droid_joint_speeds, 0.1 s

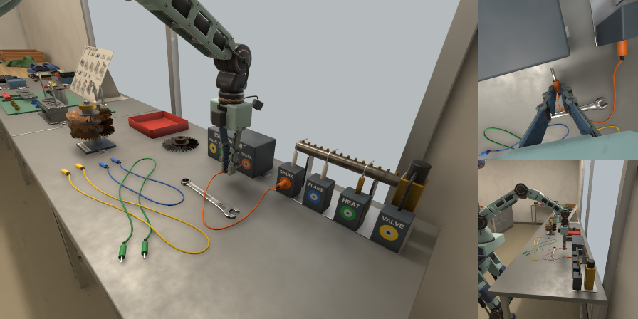R joints -27 52 -24 73 22 59 1, 623 145 55, 0 0 -100, 0 -100 0, 13. Torso joints 369. Base. Camera 182 -295 390, 66 60 -45, 69 -72 5

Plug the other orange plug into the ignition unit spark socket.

[0.04, 0.03, 0.00, -0.09, 0.00, 0.05, -0.01, 1.00, 0.000, 0.000, 0.000, 0.00]
